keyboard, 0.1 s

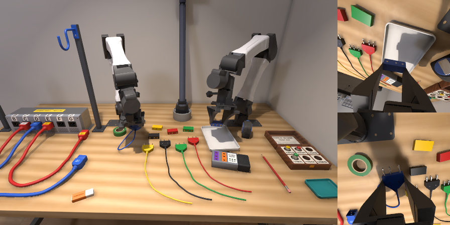R -158 416 679, 6 100 6, 99 -6 8, 47. L 200 394 665, -11 94 -31, 99 14 7, 49. Camera 477, -1 46 89, 100 2 0

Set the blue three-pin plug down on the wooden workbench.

R> a2 f7 w1 j1 x10 L> d4 f8 w1 i1 q1 l1 x10
